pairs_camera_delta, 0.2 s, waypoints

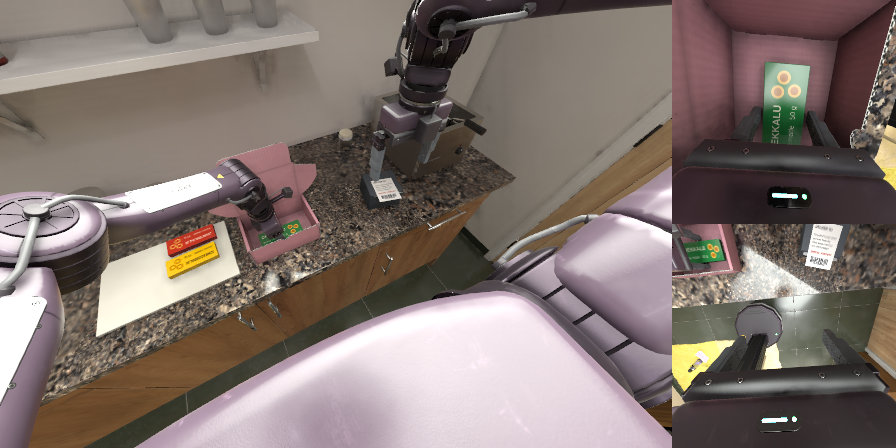R 129 -119 451, 0 59 81, 89 -36 27, 110. L -180 30 731, 19 49 85, 45 72 -52, 66. Base. Camera 630, 0 -58 -81

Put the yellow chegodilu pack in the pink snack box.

R: position x=+0 y=+0 z=+0 | L: position x=-1 y=-8 z=-11 | base forward=+0 left=+0 turn_left=+0.0
